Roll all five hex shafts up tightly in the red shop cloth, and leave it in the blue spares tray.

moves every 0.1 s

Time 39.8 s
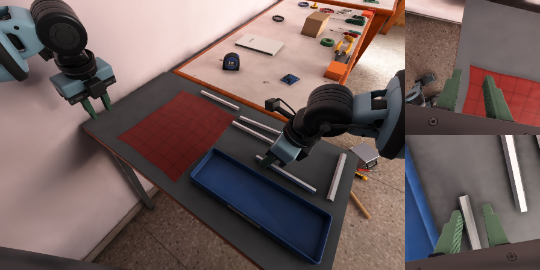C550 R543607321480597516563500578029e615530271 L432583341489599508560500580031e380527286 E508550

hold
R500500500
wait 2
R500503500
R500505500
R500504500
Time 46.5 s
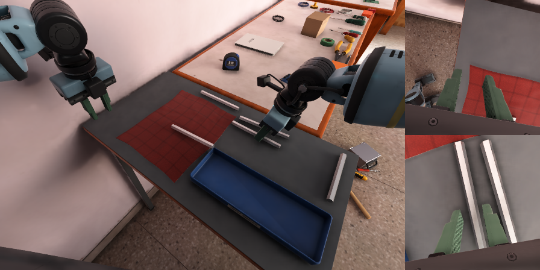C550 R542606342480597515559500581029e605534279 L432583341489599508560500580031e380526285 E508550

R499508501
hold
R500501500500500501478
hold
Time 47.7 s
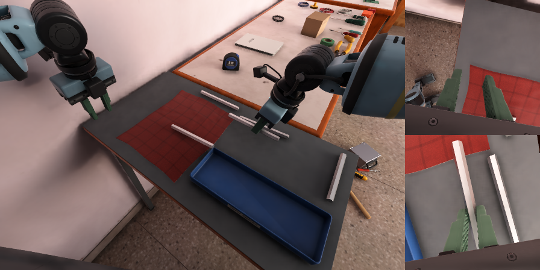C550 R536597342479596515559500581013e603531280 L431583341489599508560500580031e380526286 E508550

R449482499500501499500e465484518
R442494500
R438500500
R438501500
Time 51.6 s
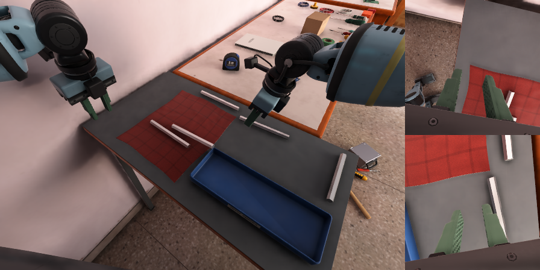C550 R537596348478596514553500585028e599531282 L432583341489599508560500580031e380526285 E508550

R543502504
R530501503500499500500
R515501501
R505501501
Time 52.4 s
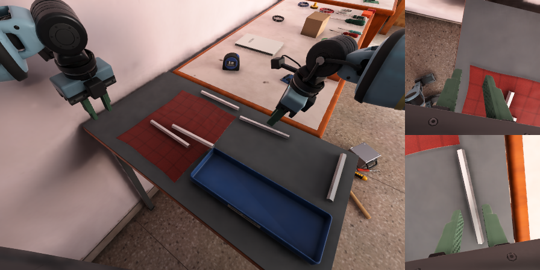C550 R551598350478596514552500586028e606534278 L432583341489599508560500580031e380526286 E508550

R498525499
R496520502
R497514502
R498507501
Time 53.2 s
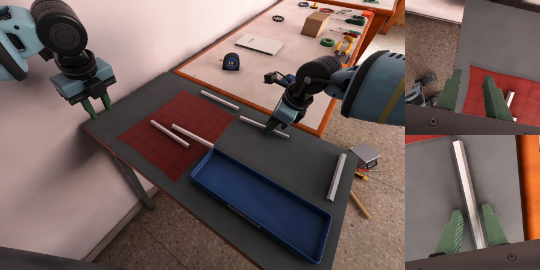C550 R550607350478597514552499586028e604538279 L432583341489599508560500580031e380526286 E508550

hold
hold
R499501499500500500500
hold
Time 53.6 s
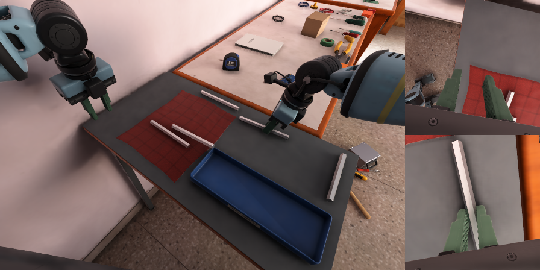C550 R549607350478597514552500586013e604538280 L432583341489599508560500580031e380526286 E508550

hold
hold
R499487500e500491500
R495473499500501500500e500482499
R481466497
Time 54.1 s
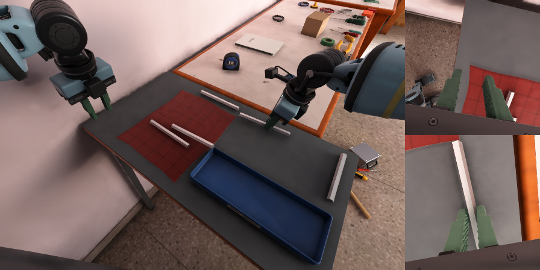C550 R549602349478597514552500585013e604534279 L432583341489599508560500580031e380526285 E508550

R464470494500502500500
R450482492
R443494490500502500500
R439500489500502500500
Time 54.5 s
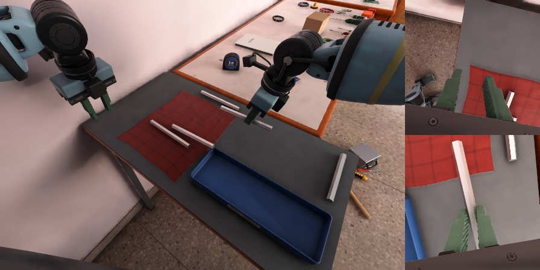C550 R529594346479597514555500584013e595529284 L432583341489599508560500580031e380526286 E508550

R439500490500502500500e461496515
R439500490e458494513
R439500489500502500500
R440501490500502500500
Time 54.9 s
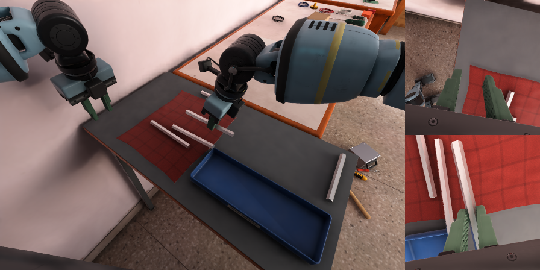C550 R503595341479597515557500582013e577528289 L432584341489599508560500580031e380527286 E508550

R440501490500502501500
R440501490500502501500
R443504490
R459515493500501500500
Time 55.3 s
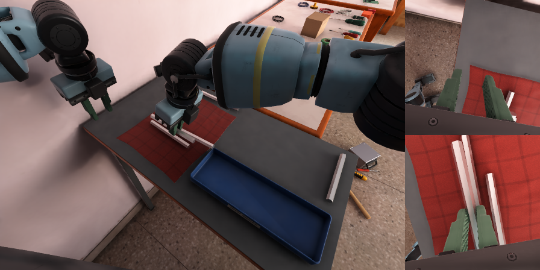C550 R477596337479597515559500581013e555530291 L432584341489599508560500580031e380527286 E508550

R477525497501502500500
R493526502
R501520504
R503513503
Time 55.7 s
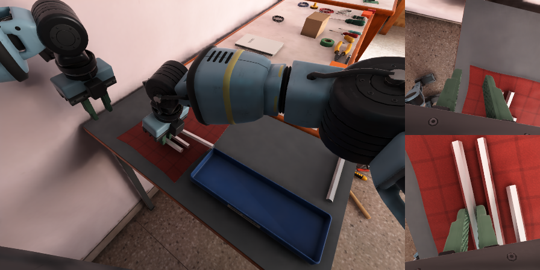C550 R472605337479597516560500580013e549536291 L432584341489599508560500580031e380527286 E508550

R501507501
hold
hold
hold
R501500500499500500510
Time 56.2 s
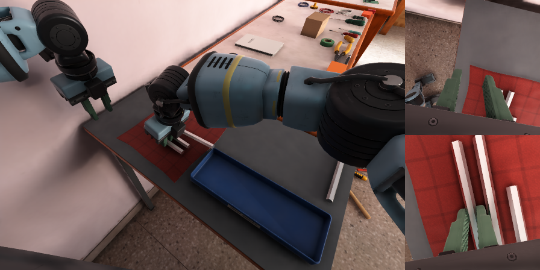C550 R472607337479596516560500580013e549537291 L432584341489599508560500580031e380527286 E508550

R500500500499500500506
R500500500500500500500
hold
R501493500500501500500
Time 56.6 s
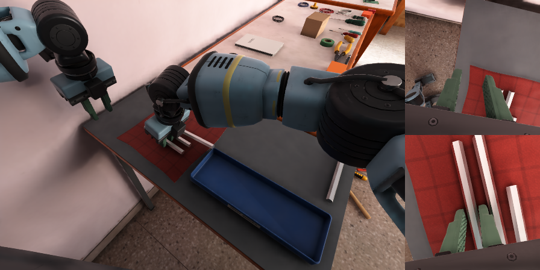C550 R472607337479597516560500580019e549537291 L432584341489599508560500580031e380527286 E508550

R501480500500504500500
R507471498500509500500
R519471495500515500500e518471500
R536479491500520499503
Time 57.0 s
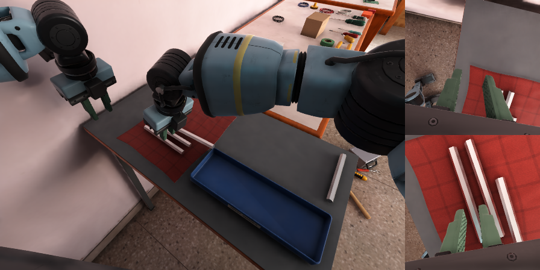C550 R476597336481596518570500571019e554529291 L432583341489599508560500580031e380526286 E508550

R552490486500523499500
R561497483499524500500
R564501481499524500500
R564502481499524499500
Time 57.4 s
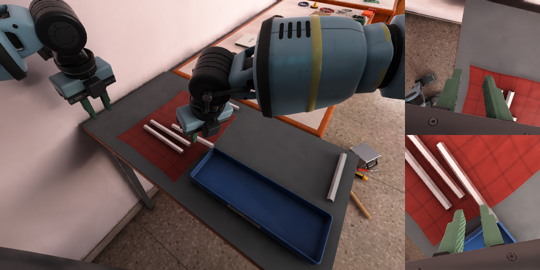C550 R500594329488596524590500543022e575518288 L432583341489599508560500580031e380526285 E508550

R564503481499524499500
R564503481499524499503e547487480
R564503481500524500500e545489477
R564502481500524500500e545492474
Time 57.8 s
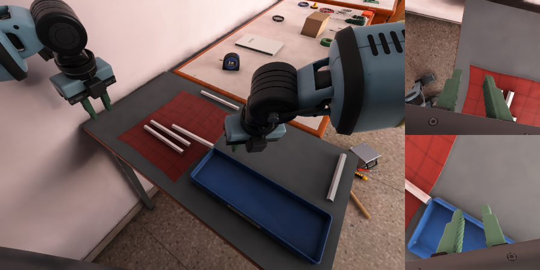C550 R527595322497596527600500509025e595513280 L432583341489599508560500580031e380526285 E508550

R565503480499524499500e543496472
R564502481499524499500e542498469
R563502481499524499500e545508466
R564502481499524499503e545516463
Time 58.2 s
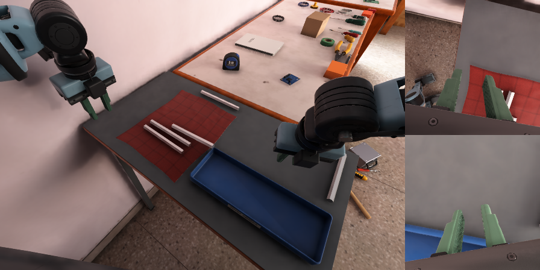C550 R555596314506597525596501473025e615513266 L432583341489599508560500580031e380526285 E508550

R564502481500524499500e543519459
R556502483500521499500e537523461
R543502487499516500500e526517468
R528501492499510500500
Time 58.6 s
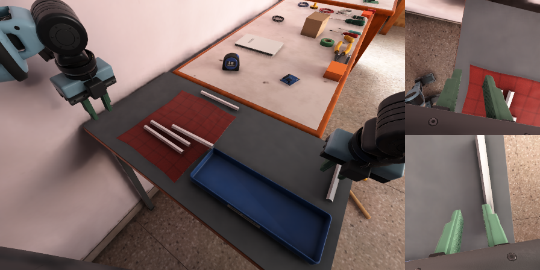C550 R578597307513597522584501445028e631522250 L432583341489599508560500580031e380526286 E508550

R512501496
R502500499500501499500
hold
hold
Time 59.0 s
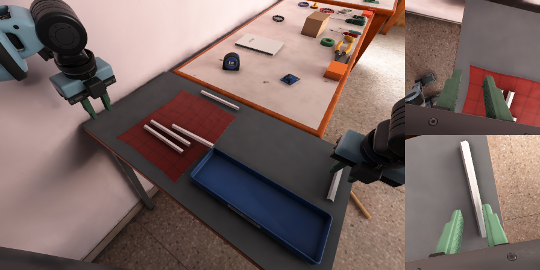C550 R582596306515597521582500442028e632522248 L432583341489599508560500580031e380526285 E508550

R505510502
R509520504
R508523505
R505520505
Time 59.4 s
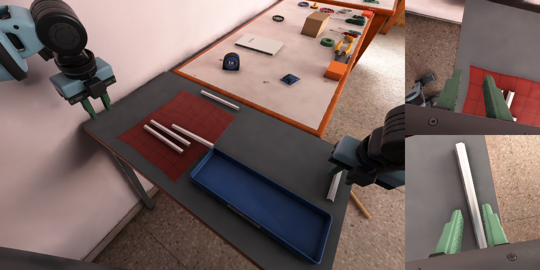C550 R584603307515597521582500442028e632526248 L432583341489599508560500580031e380526285 E508550

R502513503
R501507502
hold
R500501500
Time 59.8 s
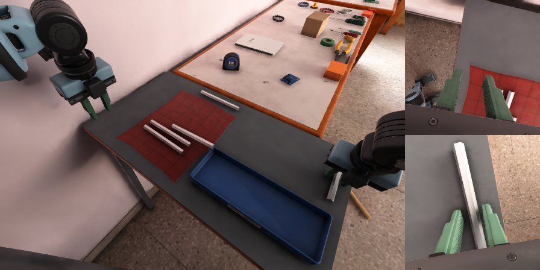C550 R585607308515597521582500442028e632527249 L432583341489599508560500580031e380526285 E508550

R500500500500500500479
hold
hold
hold
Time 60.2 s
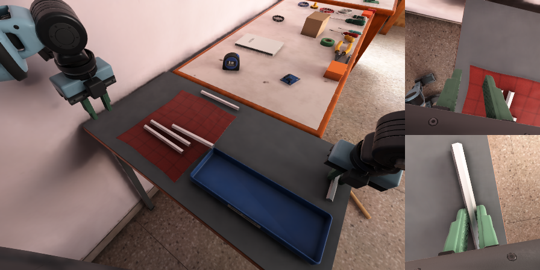C550 R585607308515597521582500442013e632527249 L432583341489599508560500580031e380526285 E508550

hold
hold
R499486500500497500500e500492497
R496473501500493500500e501486494
R484468504500487500500e496484501
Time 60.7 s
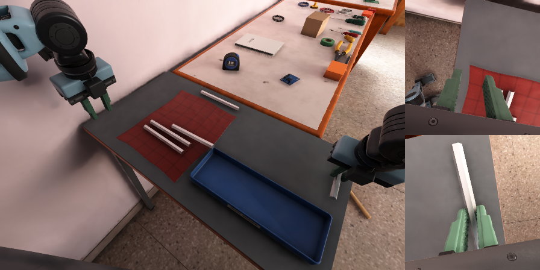C550 R584602308514597522584500446013e632525248 L432583341489599508560500580031e380526285 E508550

R471472506500483500500e490485511
R455482510500481500500e480485526
R444493512500480500500
R439499514500480500500
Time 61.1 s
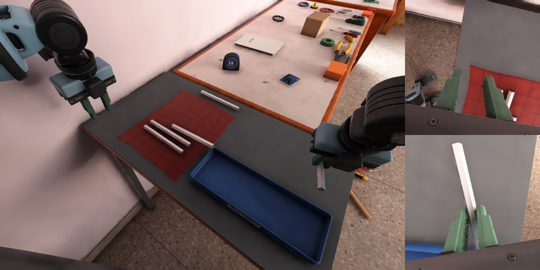C550 R566593312508597524596499471013e624519258 L432583341489599508560500580031e380526286 E508550

R439500513501481501500e462495539
R439500513501481501500
R438500513500480501500
R439501513500480500500e457501531
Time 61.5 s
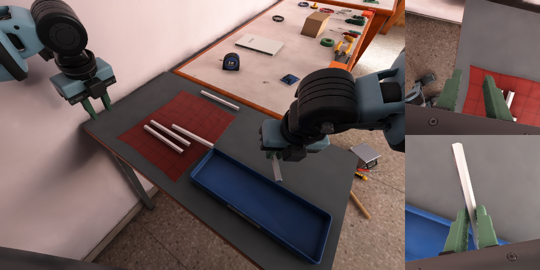C550 R539594317500597526600500500013e607518274 L432583341489599508560500580031e380526286 E508550

R439500513500481500500e454500528
R438500513501481501500e454505525
R439500512501481501500e455506521
R439500512500480501500
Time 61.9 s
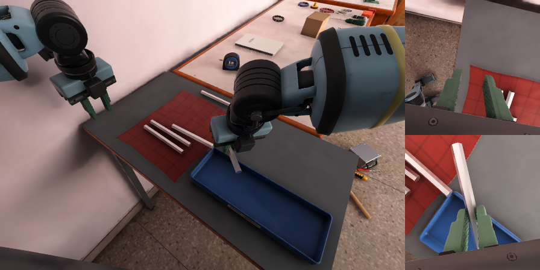C550 R513594322493597525596500528013e587519285 L432583341489599508560500580031e380526286 E508550

R438499513500480501500
R439501513501481501500
R439500513501481501500
R439500513501481500500
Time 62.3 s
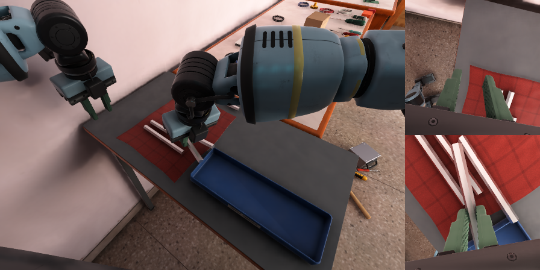C550 R486594327486597521584500555013e565525290 L432583341489599508560500580031e380526286 E508550

R441503512501481500500
R452512510501481501500
R467522508501483501500
R484526506501488501500
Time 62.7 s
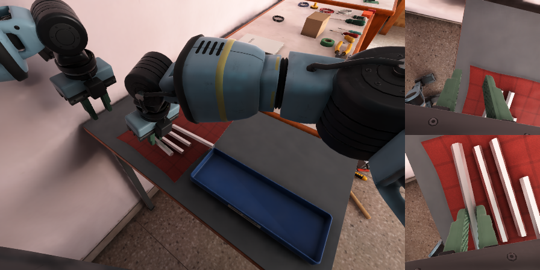C550 R465599331481597517565500576013e546534290 L432583341489599508560500580031e380526286 E508550

R497525505501493500500
R506517508500497500500
R510509511
R512502514
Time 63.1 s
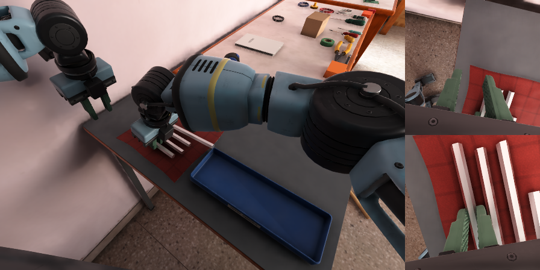C550 R466607334480597515560500580013e544540290 L432583341489599508560500580031e380526286 E508550

R512501514
R511500514
R510500512
R506499507
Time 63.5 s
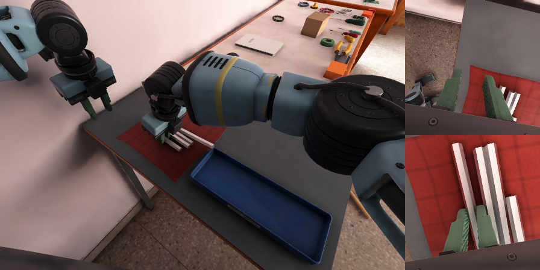C550 R470607340480597515560500580013e546541290 L432583341489599508560500580031e380526285 E508550

R502498503
R499490500
R500482499
R508485500
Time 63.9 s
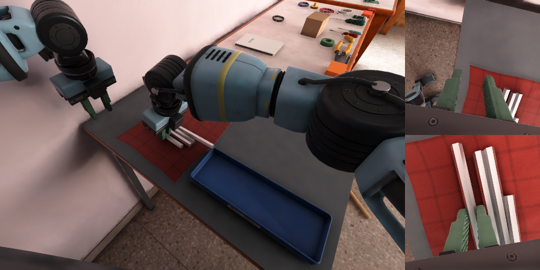C550 R471603340480597516560500580013e547538291 L432583341489599508560500580031e380526285 E508550

R516493503e514491502
R516500508
R510504510
R504507506
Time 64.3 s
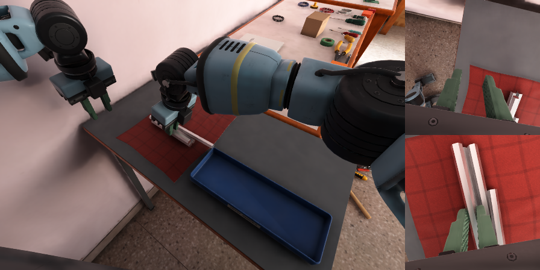C550 R476602343480597515560500580013e551537291 L432583341489599508560500580031e380526285 E508550

R501506502
R500504500
hold
hold
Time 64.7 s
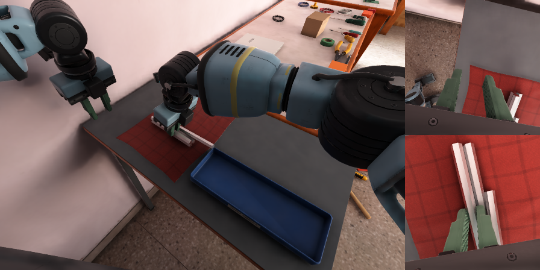C550 R477604344480597515560500580013e550538291 L432583341489599508560500580031e380526285 E508550

hold
R500500500501500501510
R500500500501500501506
R500500500500500500500
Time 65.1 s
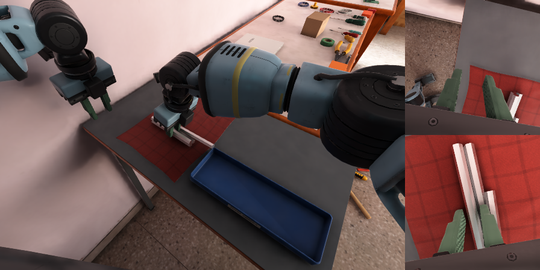C550 R477604344479596516560500580019e551538291 L432583341489599508560500580031e380526285 E508550

hold
R500496500
R501486501501500500500
R506477505502500501503
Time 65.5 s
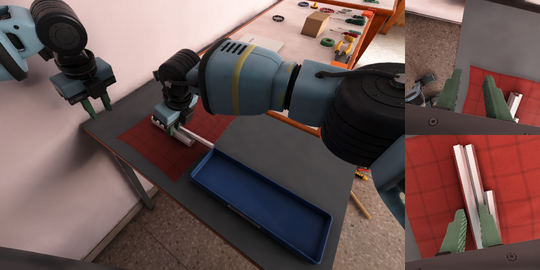C550 R477601344479596516560499580019e551536291 L432583341489599508560500580031e380526285 E508550

R520479517504499502500
R534486529506499503500
R542495535507499504500
R545501536507499503504
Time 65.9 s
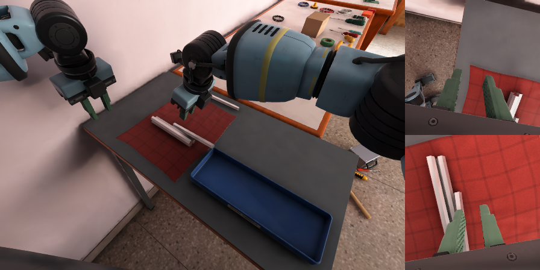C550 R489594354475594523559496580022e562534292 L432583341489599508560500580031e380526285 E508550

R545503537507499503500
R544502537507499503500
R544503537506499503500
R541502534506499503503
